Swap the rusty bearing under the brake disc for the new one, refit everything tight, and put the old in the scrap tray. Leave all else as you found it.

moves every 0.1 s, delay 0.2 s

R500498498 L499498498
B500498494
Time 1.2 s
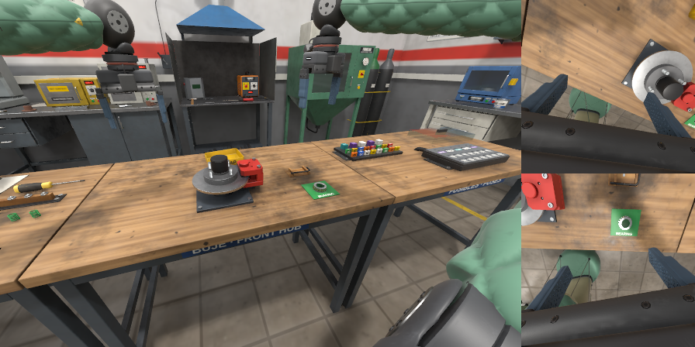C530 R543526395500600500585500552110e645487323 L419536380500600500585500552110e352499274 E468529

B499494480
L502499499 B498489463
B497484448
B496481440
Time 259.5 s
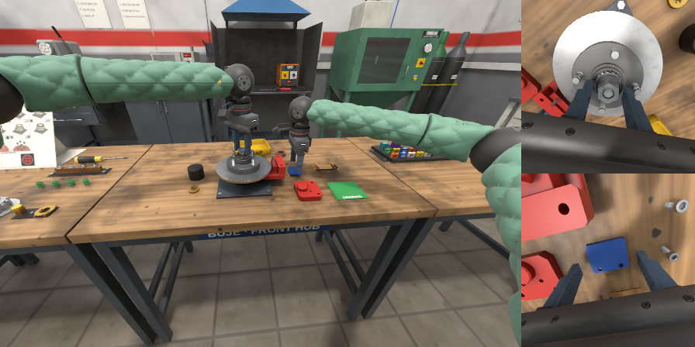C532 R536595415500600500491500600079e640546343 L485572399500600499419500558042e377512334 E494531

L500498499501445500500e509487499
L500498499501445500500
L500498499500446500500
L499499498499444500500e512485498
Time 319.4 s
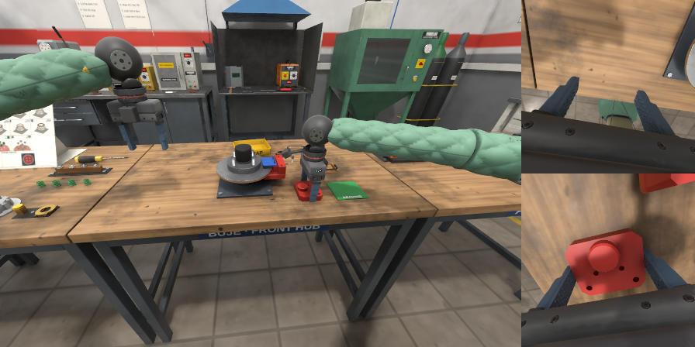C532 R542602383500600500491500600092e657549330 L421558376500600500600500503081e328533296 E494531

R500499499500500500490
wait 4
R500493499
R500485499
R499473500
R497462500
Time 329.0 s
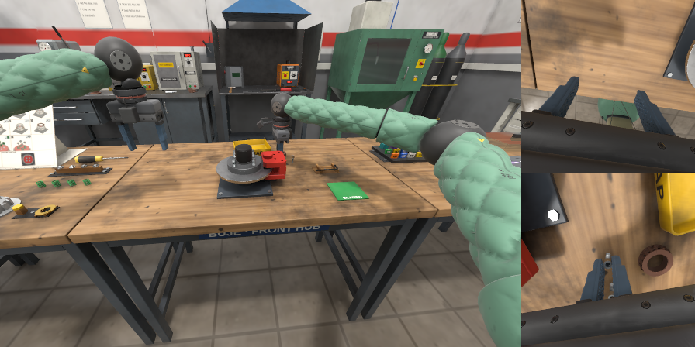C532 R522596437500600500488500599011e619546356 L421558375500600500600500503081e328533295 E494531

hold
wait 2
R501493499e493496503
R501485498e493494503
R501472497500499500500e493490502
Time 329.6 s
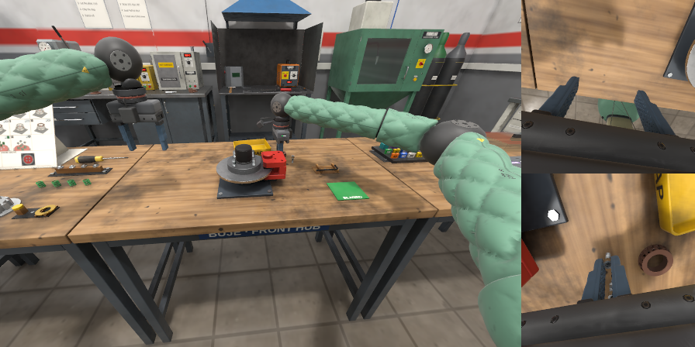C532 R522596437500600500488500599011e619546356 L421558375500600500600500503081e328533295 E494531

R501465493500497500500
R500456486500493500500
R500453477500489500500
R500454468500486500500e505484495
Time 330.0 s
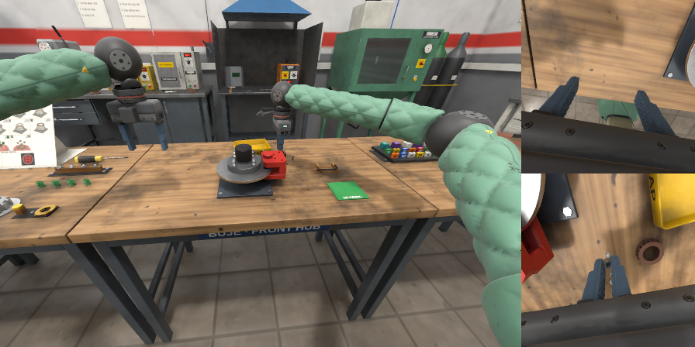C532 R522584436500600500485500599011e619541355 L421558375500600500600500503081e328533295 E494531

R499457461500484500500e508484493
R499464455500482500500e510488492
R499472453499481500500e511493492
R499479452499480500500e511497493
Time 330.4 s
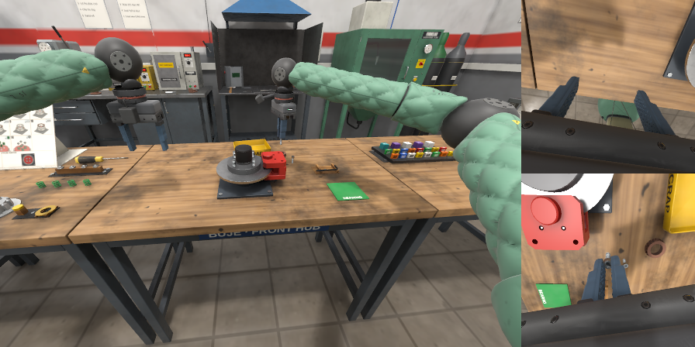C532 R521566422500600501464499593011e623533352 L421559375500600500600500503081e328533295 E494531

R499485452499480500500e512499493
R499495458499482501500e510504495
R499503465499485500500
R500512477499489500500
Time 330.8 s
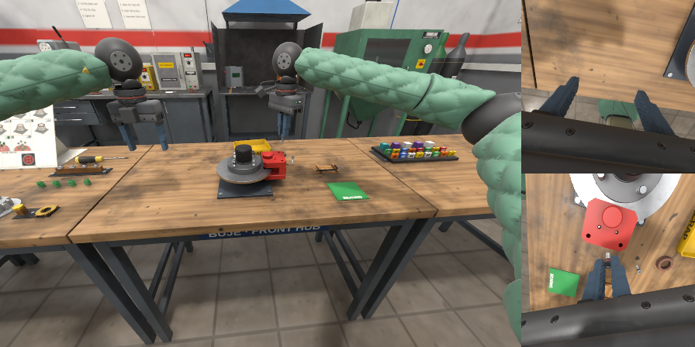C532 R520558403500600501439500580011e630530348 L421559376500600500600500503081e328533296 E494531

R500518487499493500500
R500519494
R500515497
R501507499
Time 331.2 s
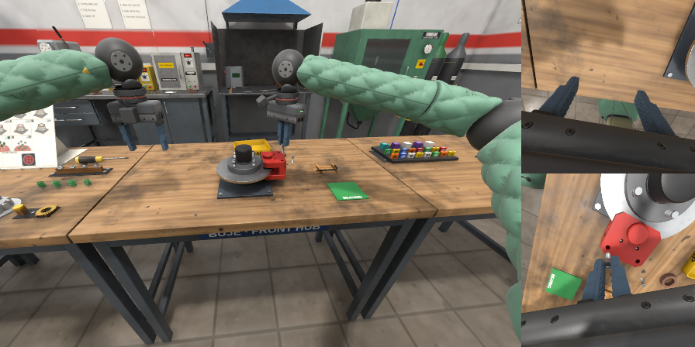C532 R519564395500600499429501570011e633533346 L421559376500600500600500503081e328533296 E494531

hold
hold
hold
R501501500
R501504500
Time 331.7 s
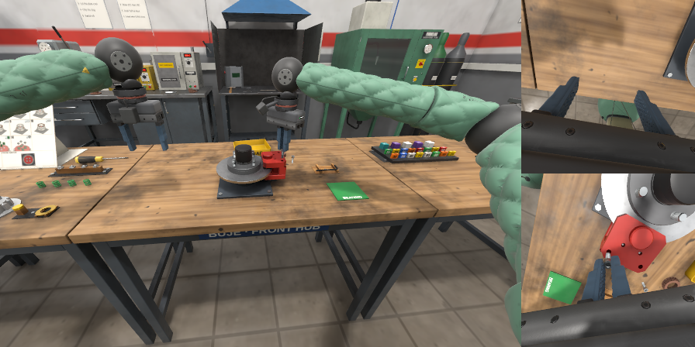C532 R519567394500600500429500570011e634535346 L421559376500600500600500503081e328533296 E494531

R501505500
R501504499
R501504499
R500504499
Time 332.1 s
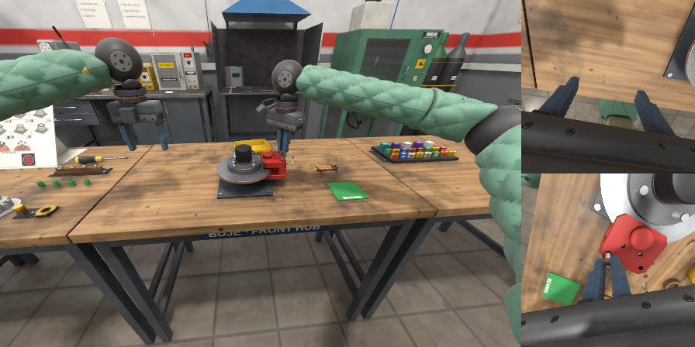C532 R519569395500600499429501570011e634536346 L421559376500600500600500503081e328533296 E494531

hold
hold
hold
R501502499e499501501
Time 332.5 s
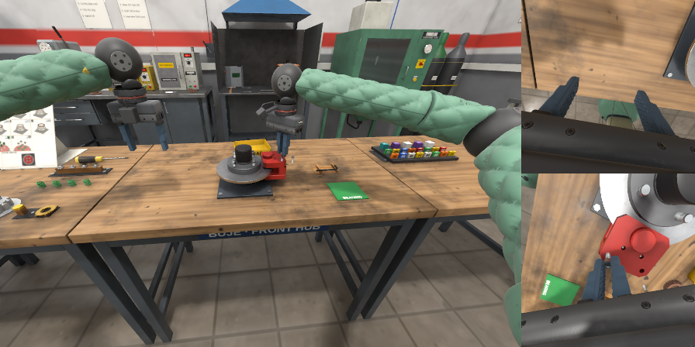C532 R519571395500600499429501570011e634537347 L421559376500600500600500503081e328533296 E494531

R501506499
R501508499
R501507499
R501506499
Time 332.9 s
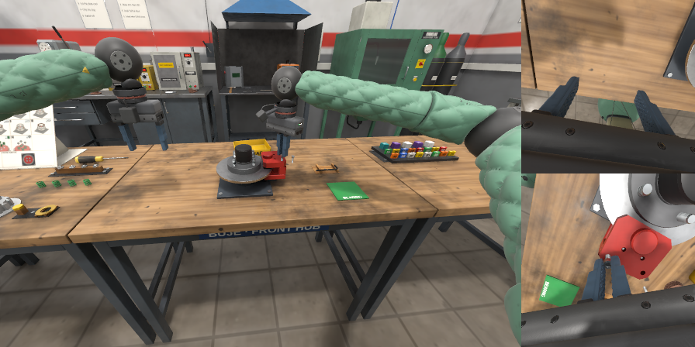C532 R519573395500600499429501570011e634537346 L421558376500600500600500503081e328533296 E494531

R501504499
R501502499
hold
hold
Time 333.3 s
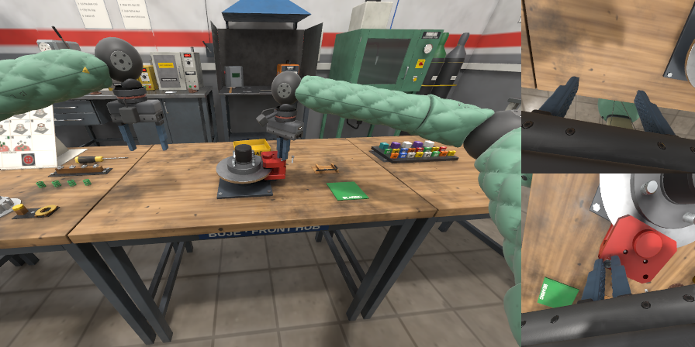C532 R519575395500600499429501570011e634538347 L421558376500600500600500503081e328533296 E494531

R500501499501499500510
hold
hold
hold
hold
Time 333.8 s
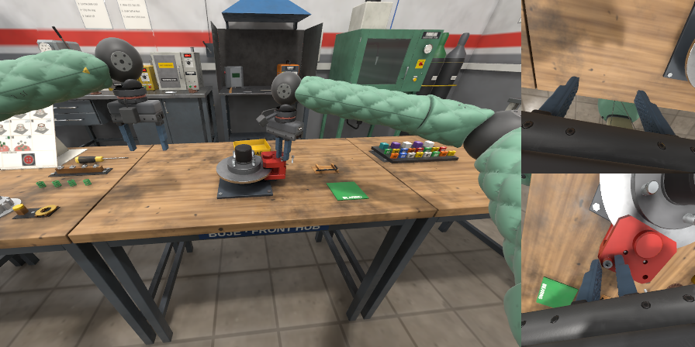C532 R519576395500600500428500570021e635538347 L421559376500600500600500503081e328533296 E494531

hold
hold
R501493499
R501487500
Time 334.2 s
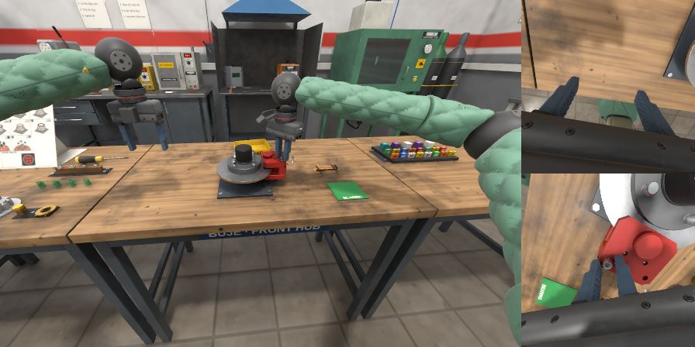C532 R519576395500600500428500570021e635538346 L421558376500600500600500503081e328533296 E494531

R501480500
R501476501500500500506
R504478507
R507485515500499501500e494496503
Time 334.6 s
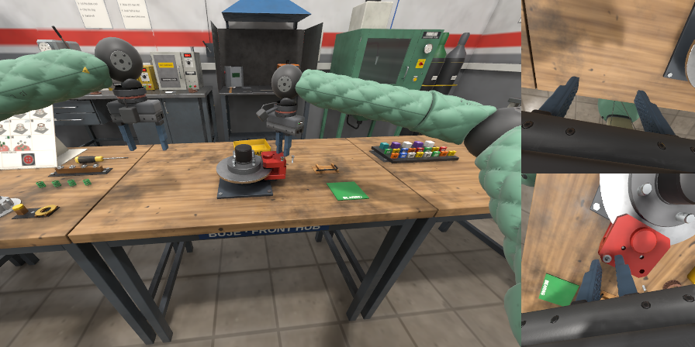C532 R519570395500600500428500570021e634537346 L421558376500600500600500503081e328533296 E494531

R512497525500497501500e496501503
R515505533500496500500
R517513538500496500500
R517518540500497500500
